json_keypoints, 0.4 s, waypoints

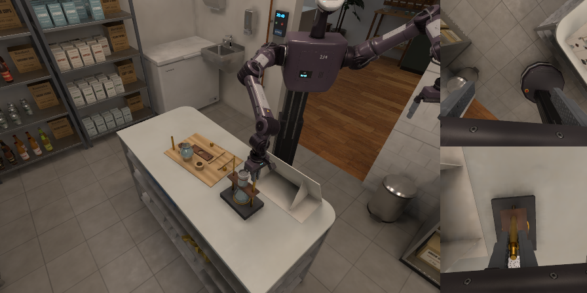R 631 -274 250, 0 1 -100, 71 -70 0, 13. L 483 394 534, 0 0 -100, 0 -100 0, 110. Base. Camera 1409 -355 1087, -76 -8 -65, -10 99 0
{"right": {"points": [630.6, -274.2, 370.4, 619.6, -262.1, 250.4, 642.7, -285.1, 250.4]}, "left": {"points": [482.8, 394.3, 654.4, 482.5, 329.3, 534.4, 482.6, 459.3, 534.4]}, "base": [0.0, 0.0, 0.000]}

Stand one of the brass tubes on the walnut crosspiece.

{"right": {"points": [630.4, -273.1, 366.4, 614.3, -257.2, 246.4, 646.6, -289.3, 246.5]}, "left": {"points": [482.5, 394.4, 654.4, 482.4, 329.4, 534.4, 482.4, 459.4, 534.4]}, "base": [-0.3, -0.8, 0.001]}
